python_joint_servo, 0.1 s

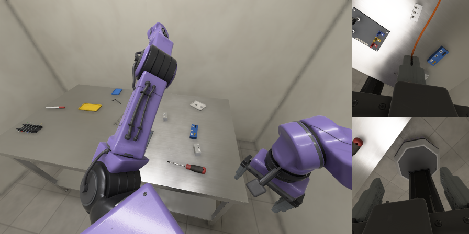R joints 153 7 56 108 129 76 -135, 358 23 268, 0 0 -100, 0 -100 0, 94. L joints 133 16 -61 53 69 -110 43, 470 620 327, -2 -3 -100, 91 -42 0, 2. Torso joints 731. Base. Camera 104 64 653, 48 57 -67, 77 -64 0
right.servo_j([2.668, 0.122, 0.986, 1.890, 2.260, 1.328, -2.364])
right.gripper.move(0.094)
left.servo_j([2.316, 0.284, -1.070, 0.926, 1.210, -1.921, 0.755])
left.gripper.move(0.002)
torso.move(0.731)
base.move(0.000, 0.000, 0.000)

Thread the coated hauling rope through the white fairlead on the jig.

right.servo_j([2.669, 0.119, 0.988, 1.888, 2.260, 1.328, -2.362])
left.servo_j([2.316, 0.286, -1.070, 0.925, 1.209, -1.920, 0.753])
left.gripper.move(0.000)
base.move(0.000, 0.000, 0.011)
